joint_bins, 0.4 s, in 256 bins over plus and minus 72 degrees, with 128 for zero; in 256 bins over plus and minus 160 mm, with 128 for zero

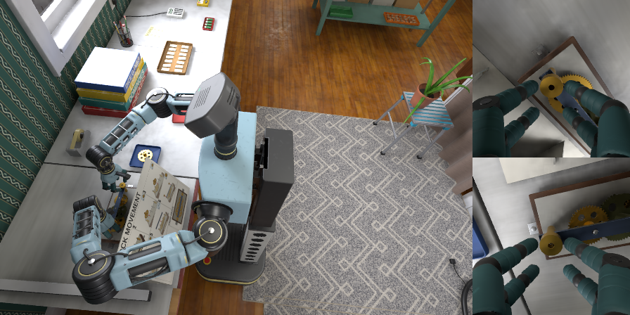R joints 78 15 -93 72 -101 80 160, 542 -38 93, 0 0 -100, 19 98 0, 29, tips 19 -22 131, 19 23 131, -19 23 131, -19 -23 131. L joints 100 33 -123 94 96 -61 -160, 510 154 93, 0 0 -100, 79 -62 0, 29, tips 19 23 131, 19 -22 131, -19 -22 131, -19 22 131. Torso joints 734. Base. Camera 59 430 1166, -1 -53 -85, -99 -9 7

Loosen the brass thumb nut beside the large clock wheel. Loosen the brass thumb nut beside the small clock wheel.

128 128 128 128 128 128 128 40 128 133 128 128 124 128 128 124 128 128 134 128 128 128 128 128 128 128 130 17 128 122 127 128 133 128 128 133 128 128 122 127 128 128 128 128
